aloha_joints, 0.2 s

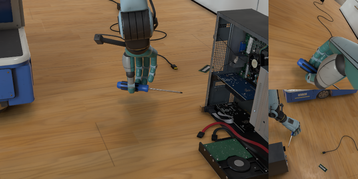R joints -68 96 9 68 -97 -37 12, 347 559 57, 0 0 -100, -90 43 0, 22, tips 18 36 148, 24 76 149, 4 75 149, -15 71 144, -33 72 130. Camera 1283 236 573, -83 29 -47, 32 95 3
[-1.181, 1.676, 0.155, 1.181, -1.687, -0.648, 0.211, 0.19, 0.018, 0.036, 0.148, 0.024, 0.076, 0.149, 0.004, 0.075, 0.149, -0.015, 0.071, 0.144, -0.033, 0.072, 0.130]

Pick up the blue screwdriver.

[-1.181, 1.711, 0.145, 1.147, -1.699, -0.650, 0.226, 0.06, 0.018, 0.046, 0.146, 0.025, 0.072, 0.148, 0.004, 0.071, 0.148, -0.014, 0.071, 0.144, -0.033, 0.072, 0.130]
